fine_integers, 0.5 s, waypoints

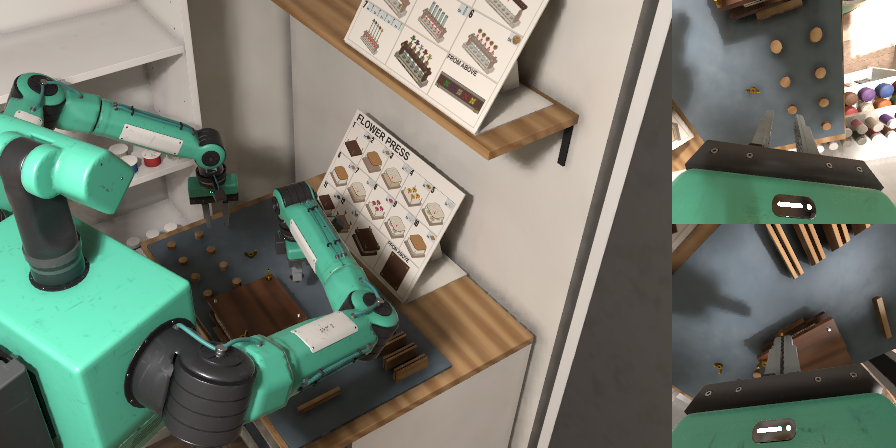R 637 57 113, 0 0 -100, -69 -72 0, 2. L 653 309 131, 1 -1 -100, -69 72 -1, 30. Base. Camera -385 -789 1366, 62 45 -64, 59 -81 0
63706,5735,11288,-29153,11680,-39,231,65319,30865,13146,-11753,29105,-103,3027,0,0,0

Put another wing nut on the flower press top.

54575,14073,11292,-30615,6955,81,1,65321,30857,13122,-11751,29104,-99,3027,4,0,-1
